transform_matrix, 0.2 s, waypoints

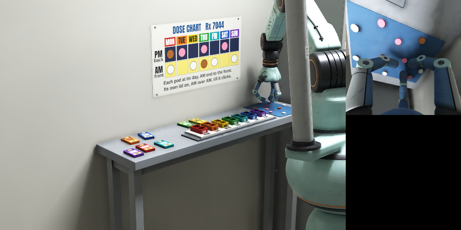R 488 -333 879, 0 0 -100, 99 -16 0, 23, tips 0 -19 132, 17 9 132, -17 10 132. Base. Camera -861 1261 1416, 75 -60 -28, -63 -78 -2
matrix: 0.161 0.987 0.004 0.488 0.987 -0.161 -0.002 -0.333 -0.001 0.004 -1.000 0.879; gripper: 0.023; thumb: 0.000 -0.019 0.132; index: 0.017 0.009 0.132; middle: -0.017 0.010 0.132
base: 0.000 0.000 0.000

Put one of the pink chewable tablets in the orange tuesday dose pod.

matrix: 0.170 0.985 0.005 0.491 0.985 -0.170 -0.014 -0.331 -0.013 0.007 -1.000 0.856; middle: -0.017 0.009 0.132
